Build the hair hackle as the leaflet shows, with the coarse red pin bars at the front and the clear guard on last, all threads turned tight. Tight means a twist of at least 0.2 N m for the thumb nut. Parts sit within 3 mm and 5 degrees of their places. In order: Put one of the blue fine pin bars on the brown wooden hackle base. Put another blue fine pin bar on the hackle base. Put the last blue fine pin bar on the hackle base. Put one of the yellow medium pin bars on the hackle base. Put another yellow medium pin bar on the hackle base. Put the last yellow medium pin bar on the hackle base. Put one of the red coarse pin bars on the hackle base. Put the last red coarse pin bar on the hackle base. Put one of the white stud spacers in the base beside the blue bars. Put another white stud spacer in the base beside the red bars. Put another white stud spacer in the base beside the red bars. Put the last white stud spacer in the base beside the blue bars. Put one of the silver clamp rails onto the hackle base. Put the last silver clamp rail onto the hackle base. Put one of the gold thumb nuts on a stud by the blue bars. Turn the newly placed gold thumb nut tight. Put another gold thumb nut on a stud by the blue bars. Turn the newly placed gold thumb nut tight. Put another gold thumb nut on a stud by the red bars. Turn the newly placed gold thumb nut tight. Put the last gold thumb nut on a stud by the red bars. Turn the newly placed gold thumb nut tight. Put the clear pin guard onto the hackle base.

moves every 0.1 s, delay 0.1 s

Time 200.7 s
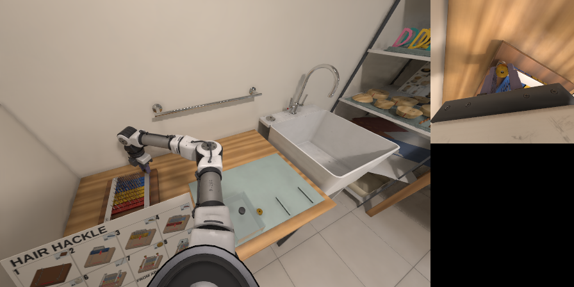C541 R412651368500600500588500453027e497589337

hold
R500499499
R500493499
R501487500
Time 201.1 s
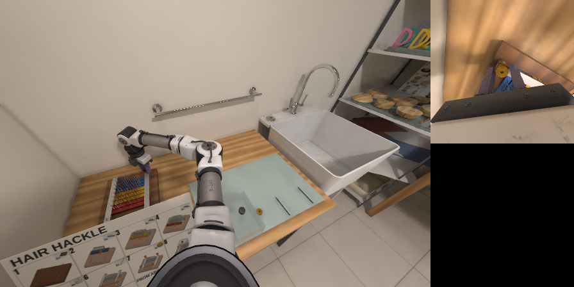C541 R412651368500600500588500453031e497589337

R508484499500497500500
R519486498500492500509
R536491496500483500500e537494499
R551496494500475500500e551495496
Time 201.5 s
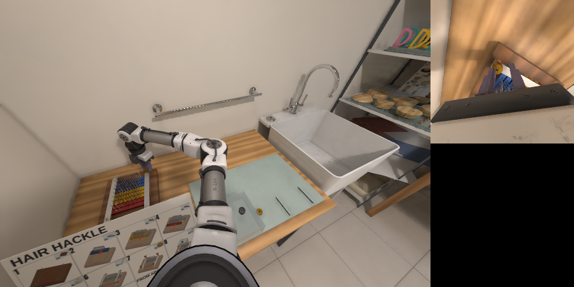C541 R419645367500600501593500463031e504586337

R562499491500470500500e562496491
R566499490500468500500e563500486
R568499491500467499500e563499481
R569501491499467499500e563497476
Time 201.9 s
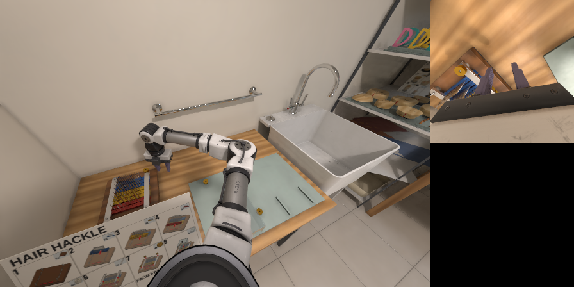C541 R441644364499600501600501499040e523585334

R569502490499467499500e560497472
R569503490500467499500e558500467
R568506491500467499500e554500464
R566511491499469499500e549502462
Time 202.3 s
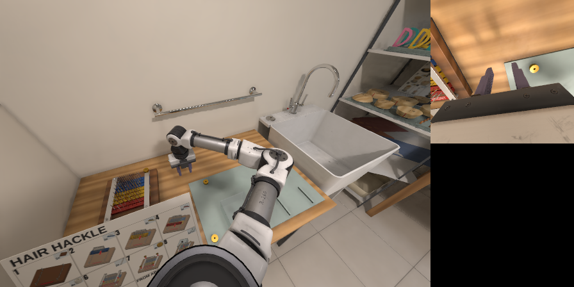C541 R469645360500600501590500544040e548585323

R555516492499474499500e539503466
R542519494500479500500e527504473
R523519497500488500500
R510515499500495500500
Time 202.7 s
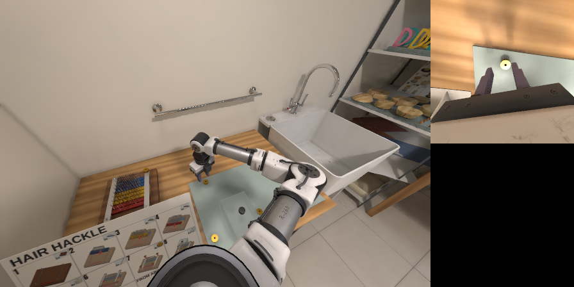C541 R489651357500600500570500572040e564586309

R501509500
hold
R500500500
hold
hold
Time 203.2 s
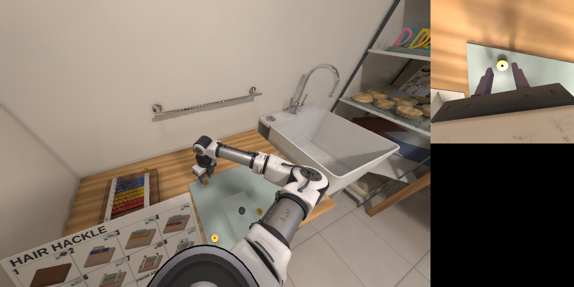C541 R490654357500600500569500573040e565588308

R500505500
R500509500
R500514500
R500514501500500499500
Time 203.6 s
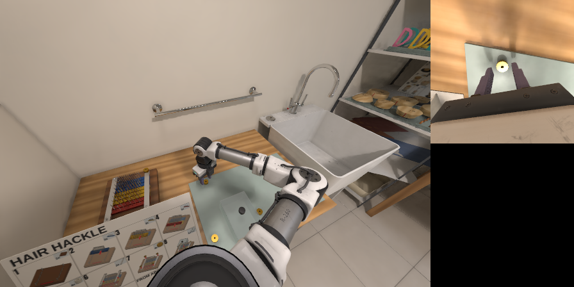C541 R490657357500600500569500573040e565589308

R500512501
R500508500500500500460
R500505499
hold
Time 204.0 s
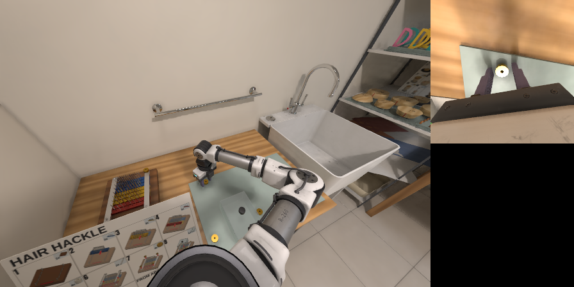C541 R490661357500600500569500573040e565591308

hold
hold
hold
R500498500
R499493500
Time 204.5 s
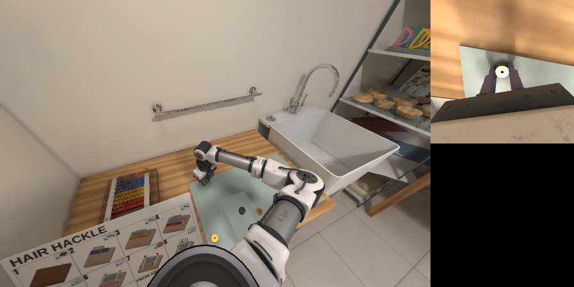C541 R490661357500600500569500573026e565591308

R498484500500499500500
R493469500500495500500e497483506
R487456500500490500500e494474510
R475450500500482500500
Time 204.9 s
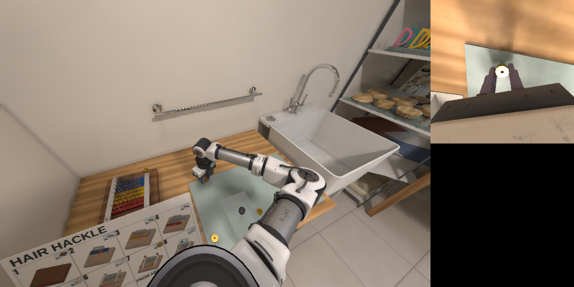C541 R488653357500600500565500576026e564585310

R465452499500474500500
R458461499500469500500
R457471499500468500500
R457480500500468500500e468488524
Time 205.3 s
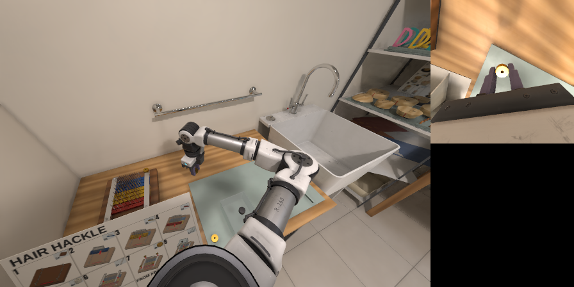C541 R477636357500600500540500592026e557579316

R457487499500467500500e466490523
R456493499500467500500e464494522
R456497499500468500500e464498520
R456500500500468500500
